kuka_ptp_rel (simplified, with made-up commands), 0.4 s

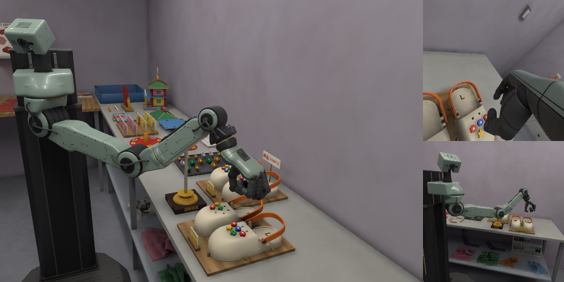R joints -41 73 58 -7 -94 9, 690 531 188, 0 0 -100, 87 50 0, 13, tips 22 33 129, 23 79 131, 8 52 89, -13 48 80. Torso joints 393. Base. Camera 1430 52 667, -85 41 -33, 42 91 4

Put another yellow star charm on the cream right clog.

PTP_REL {A1 -1.31, A2 5.37, A3 -6.56, A4 -0.76, A5 1.04, A6 1.16}
GRIP(13.6)
